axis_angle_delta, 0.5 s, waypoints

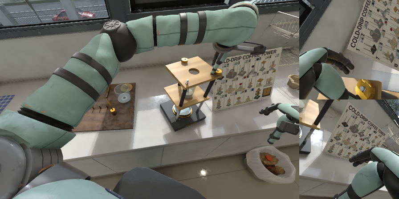R 397 -227 1054, 0 0 -100, 100 0 0, 81, tips 13 -10 103, 18 89 104, 3 90 105. L 584 -58 1099, -1 0 -100, -100 2 1, 52, tips 6 -2 104, 20 -65 105, 5 -66 105. Base. Head 22 45. Camera 121 28 1383, 58 27 -77, 37 -93 -4

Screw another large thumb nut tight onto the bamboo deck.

right position: 0.1 -0.1 -0.1; rotation: -0.93 0.30 0.20 0.3; thumb: 0.0 0.0 0.0
left position: 1.7 0.1 1.6; rotation: 0.05 -0.40 -0.92 0.5; gripper: 3.6; thumb: 0.6 -1.3 0.0; index: 0.0 -0.1 0.0; middle: 0.0 0.0 0.0
base: 0.0 0.0 0.0
